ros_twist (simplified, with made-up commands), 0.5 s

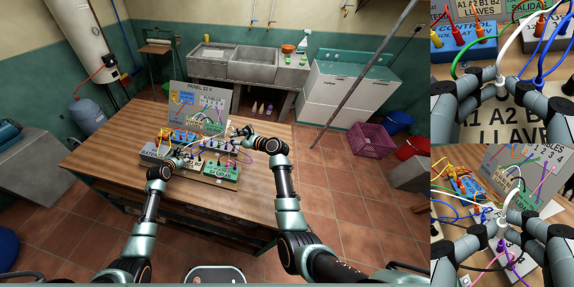R 671 -89 206, 70 59 -41, 68 -73 11, 5, tips 0 -13 145, 12 9 146, -12 9 146. L 649 165 92, 83 -23 -50, -34 -93 -13, 4, tips 0 10 145, 12 -10 146, -12 -12 147. Base. Head 0 48. Camera 132 0 746, 67 0 -74, 0 -100 0

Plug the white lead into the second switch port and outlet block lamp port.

right_twist: {linear: {x: 0.000, y: 0.000, z: 0.000}, angular: {x: 0.00, y: 0.00, z: 0.00}}
right_gripper: {position: 0.000}
right_thumb: {thumb_x: 0.000, thumb_y: 0.000, thumb_z: 0.000}
right_index: {index_x: 0.000, index_y: 0.000, index_z: 0.000}
right_middle: {middle_x: 0.000, middle_y: 0.000, middle_z: 0.000}
left_twist: {linear: {x: -0.004, y: 0.000, z: -0.025}, angular: {x: 0.00, y: 0.01, z: -0.02}}
left_gripper: {position: 0.000}
left_thumb: {thumb_x: 0.000, thumb_y: 0.000, thumb_z: 0.000}
left_index: {index_x: 0.000, index_y: 0.000, index_z: 0.000}
left_middle: {middle_x: 0.000, middle_y: 0.000, middle_z: 0.000}
cmd_vel: {linear: {x: 0.000, y: 0.000}, angular: {z: 0.000}}
head: {pan: 0.00, tilt: 0.00}
